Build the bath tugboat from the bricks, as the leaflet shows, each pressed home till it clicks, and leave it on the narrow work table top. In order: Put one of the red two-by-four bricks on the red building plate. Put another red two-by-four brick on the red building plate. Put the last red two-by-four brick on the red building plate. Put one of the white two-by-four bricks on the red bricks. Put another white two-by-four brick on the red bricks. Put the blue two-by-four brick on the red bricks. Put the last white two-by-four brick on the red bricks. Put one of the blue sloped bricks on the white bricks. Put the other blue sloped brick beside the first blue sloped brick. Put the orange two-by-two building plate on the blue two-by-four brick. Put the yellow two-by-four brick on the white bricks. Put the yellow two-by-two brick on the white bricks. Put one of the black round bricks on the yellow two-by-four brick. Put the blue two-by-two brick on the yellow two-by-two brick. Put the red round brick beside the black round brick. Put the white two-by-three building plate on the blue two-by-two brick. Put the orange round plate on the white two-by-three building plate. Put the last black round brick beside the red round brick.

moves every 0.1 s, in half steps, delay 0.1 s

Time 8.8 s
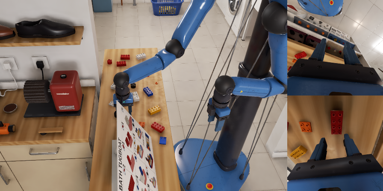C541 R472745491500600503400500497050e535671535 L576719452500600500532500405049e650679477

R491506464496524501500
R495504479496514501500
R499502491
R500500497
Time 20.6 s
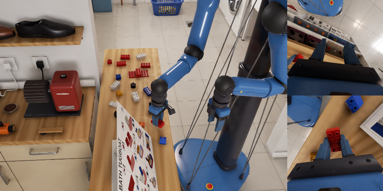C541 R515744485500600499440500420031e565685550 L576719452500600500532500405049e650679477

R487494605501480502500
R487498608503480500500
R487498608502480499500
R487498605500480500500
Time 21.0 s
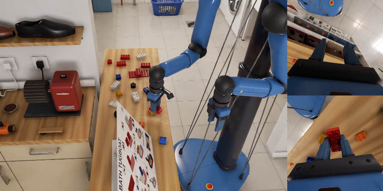C541 R512743508500600499452500412031e573688562 L576719452500600500532500405049e650679477

R487500605501480502500
R487500605503480500500
R486498607503478500500
R486498607503478500500
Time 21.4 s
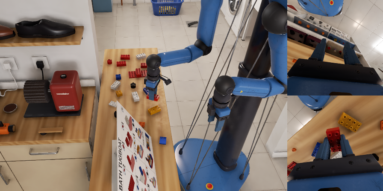C541 R510742531500600499466499406031e581688568 L576719452500600500532500405049e650679477

R487498608503480500500
R487498608503480500500
R486500607501480502500
R487500605501480502500
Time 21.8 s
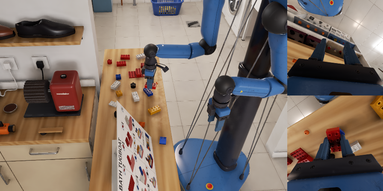C541 R507742554500600499482499402031e586688567 L576719452500600500532500405049e650679477

R489498607503480500500
R487498608503478500500
R487500608503478500500
R486500607503480500500
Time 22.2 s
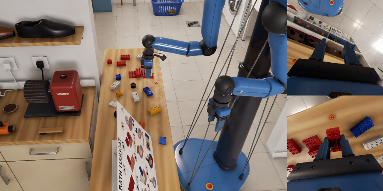C541 R505741578499600499498499400031e583688566 L576719452500600500532500405049e650679477

R487504601502482499500
R489510590502484499500
R492518560503488500500
R496522528503494500500
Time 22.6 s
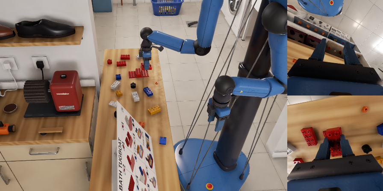C541 R502743598500600499510499401031e576688568 L576719452500600500532500405049e650679477

R497514510
hold
hold
hold
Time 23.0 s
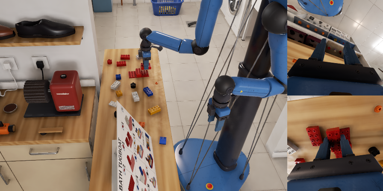C541 R502745600500600500512500401031e575688568 L576719452500600500532500405049e650679477

R500512500
R501522502
R500522500
R497518500
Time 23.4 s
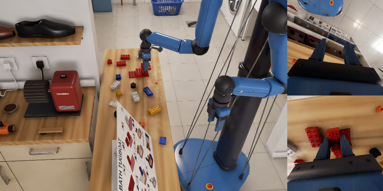C541 R502749600500600500512500401031e575688568 L576719452500600500532500405049e650679477

R497512500
R500508500
R500510500
R500514500
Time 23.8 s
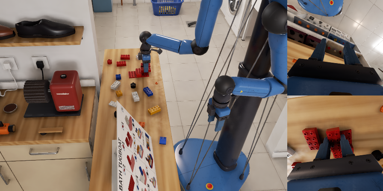C541 R501751600500600500512500401031e575688568 L576719452500600500532500405049e650679477

R500522500
R500530500
R500514500
R500502500
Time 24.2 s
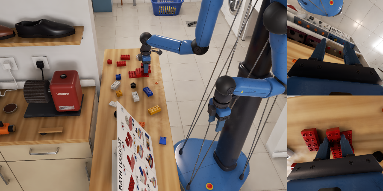C541 R501753600499600500512500401031e574688568 L577719451500600500532500405049e650679477

R500500500
hold
hold
hold
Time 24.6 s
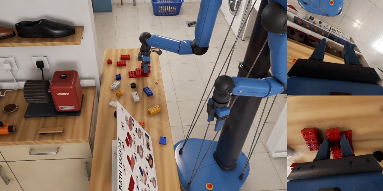C541 R501752600499600500512500401031e575688568 L576719452500600500532500405049e649679477

R502498499500500497513
hold
hold
hold
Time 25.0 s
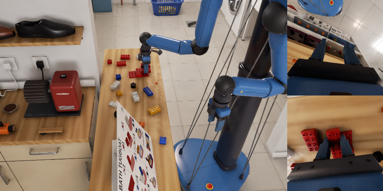C541 R501752600500600500512500401031e574688568 L576719452500600500532500405049e650679477

hold
hold
R502492499
R500480500
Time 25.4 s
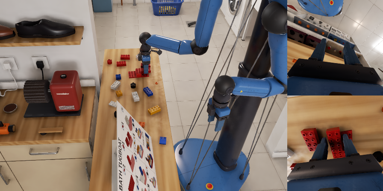C541 R501752600500600500512500401044e574688568 L576719452500600500532500405049e650679477

R499466508
R497454520500504500500
R495464541500508500500
R496492570500512500500
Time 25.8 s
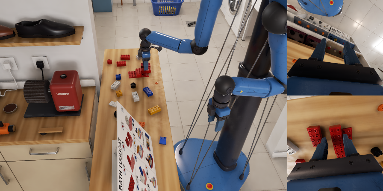C541 R501744603500600500510500401044e572688569 L576719452500600500532500405049e650679477

R500512572500512500500
R504516549500508500500
R506510525
R504502509
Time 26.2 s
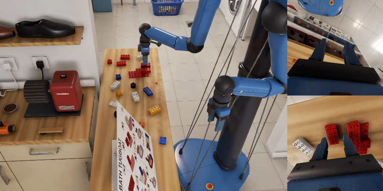C541 R501746616500600499503499400044e568687573 L576719452500600500532500405049e650679477

hold
hold
hold
hold
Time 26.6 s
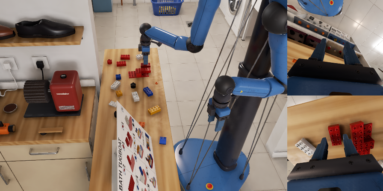C541 R502746616500600500503500400044e568687573 L576719452500600500532500405049e650679477

R498510501500502500500
R497518500
R499518498
R499516498500500500460
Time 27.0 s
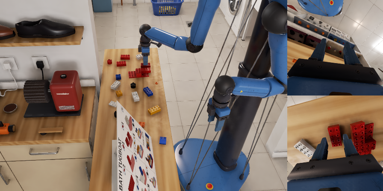C541 R501749616500600500502500400044e568687573 L576719452500600500532500405049e650679477

R502510499500500500460
R503502500500500500460
hold
hold
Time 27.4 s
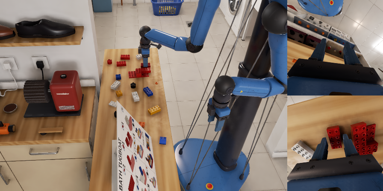C541 R502751616500600500502500400038e568687573 L576719452500600500532500405049e650679477

R500500500500500500469
hold
hold
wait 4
R500486500
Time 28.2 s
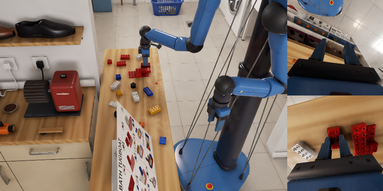C541 R502751616500600500502500400025e568687573 L576719452500600500532500405049e650679477

R500470500
R501452494
R501442484500498500500
R504456450500494500500
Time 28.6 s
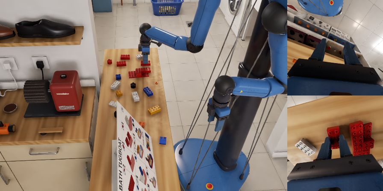C541 R502743615500600500502500400025e569687572 L576719452500600500532500405049e650679477

R507478414500490500500
R506494399500488500500
R506504406498488501500
R504516440497492500500
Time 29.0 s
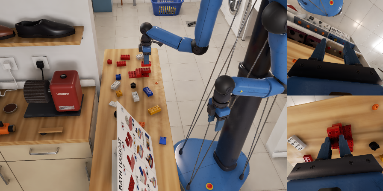C541 R503738598500600501510501400025e577688567 L576719452500600500532500405049e650679477

R501524474
R500520493
hold
hold
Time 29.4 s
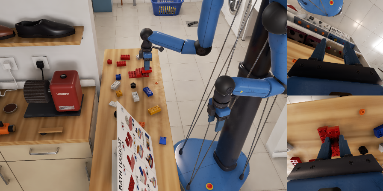C541 R503742592500600500512500401025e578688566 L576719452500600500532500405049e650679477

hold
hold
hold
hold
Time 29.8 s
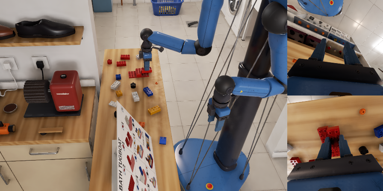C541 R503742592500600500512500401025e578688566 L576719452500600500532500405049e650679477

R500498500
hold
hold
hold
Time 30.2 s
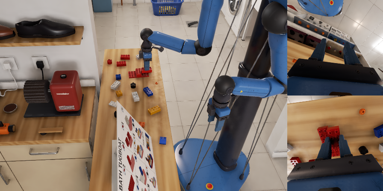C541 R503742592500600500512500401025e578688566 L576719452500600500532500405049e650679477

R500512500
R500524500
R498524501
R497518502
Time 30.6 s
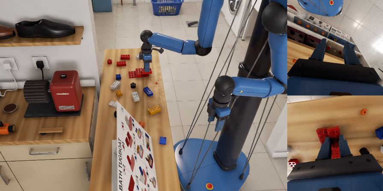C541 R503746592500600500512500401025e578688566 L576719452500600500532500405049e650679477

R497512502
R498506501
R500504500
R500504500
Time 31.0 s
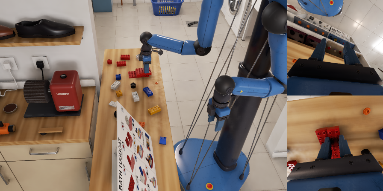C541 R502748592500600500512500401025e578688567 L576719452500600500532500405049e650679477

R500504500
R500502500500500500510
R500502500500500500507
hold
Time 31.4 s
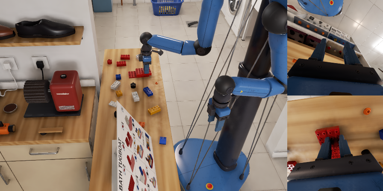C541 R502748592500600500512500401025e578688567 L576719452500600500532500405049e650679477

hold
R500498500
R500488500
R500480500500500500481
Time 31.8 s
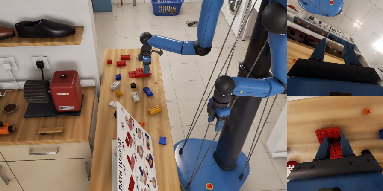C541 R502747592500600500512500401032e578688567 L576719452500600500532500405049e650679477

hold
R500498500
R500504500
R500510500
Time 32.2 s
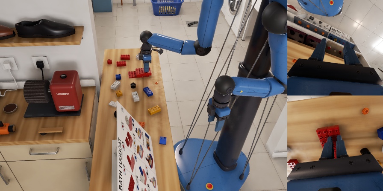C541 R502746592500600500512500401013e578688567 L576719452500600500532500405049e650679477

R500522500
R500530500
R500524500
R500522500
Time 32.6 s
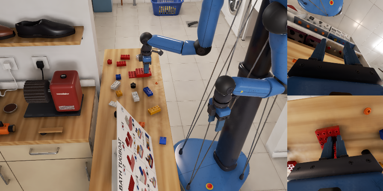C541 R502748592500600500512500401013e577688567 L577719452500600500532500405049e650679477

hold
hold
R502506499
R500490500
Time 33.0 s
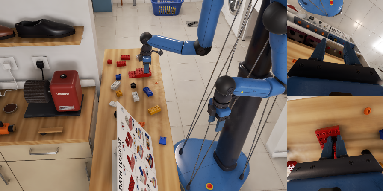C541 R502748592500600500512500401013e578688567 L576720452500600500532500405049e650679477

R494478505
R482474513501500502537
R460480529
R432488546500500500500
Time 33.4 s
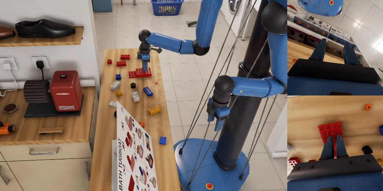C541 R498744595500600500512500401013e573688568 L576719452500600500532500405049e649679477

R415496557
R409502561
R409504561500498500500
R411502562
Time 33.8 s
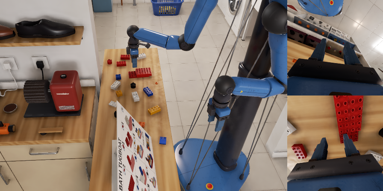C541 R478744609500600500513499401050e552683578 L576719452500600500532500405049e650679477

R416500558501498502500
R424502552
R447506536
R470510520
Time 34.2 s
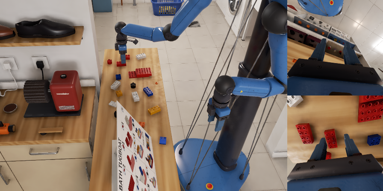C541 R462745620500600500514500401050e534674587 L576719452500600500532500405049e650679477

R489508508
hold
R500500500
hold
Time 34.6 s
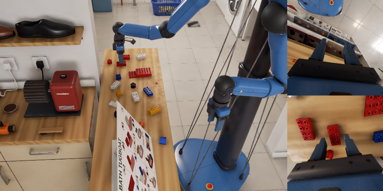C541 R461746621500600500514500401050e532673588 L576719452500600500532500405049e650679477

hold
R500514500
R501528502
R501532502500502500500
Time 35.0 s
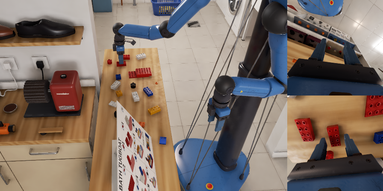C541 R461749621500600500514500401050e532672588 L576719452500600500532500405049e650679477

R501530502500502500460
R501520502500502500460
R500506500500502500460
R500500500500500500500
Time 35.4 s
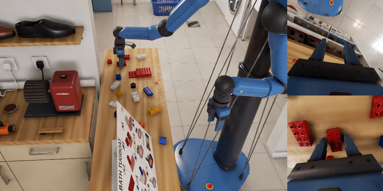C541 R461754621500600500512500401037e530671589 L576719452500600500532500405049e650679477

R500500500500500500463
hold
hold
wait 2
R502490499
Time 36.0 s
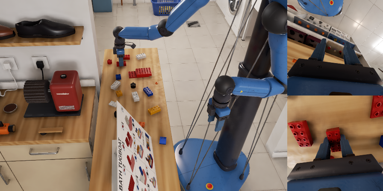C541 R461754621500600500512500401031e530671589 L576719452500600500532500405049e650679477

R502476499
R500460497
R506452491
R523460466
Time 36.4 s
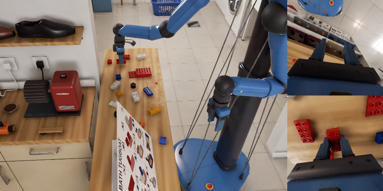C541 R461746620500600500512500401031e533673587 L576719452500600500532500405049e650679477

R541472441
R550482426
R552490422
R548500430
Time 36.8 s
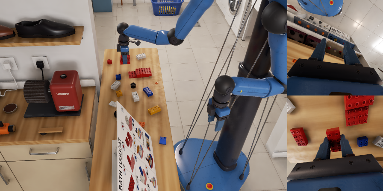C541 R471741606500600500512500401031e546681578 L576719452500600500532500405049e650679477

R541510441
R525518462
R509522486
hold
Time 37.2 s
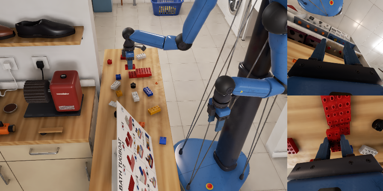C541 R477745597500600500512500401031e553684574 L576719452500600500532500405049e650679477

R500504500
hold
hold
R502504499
R502512499
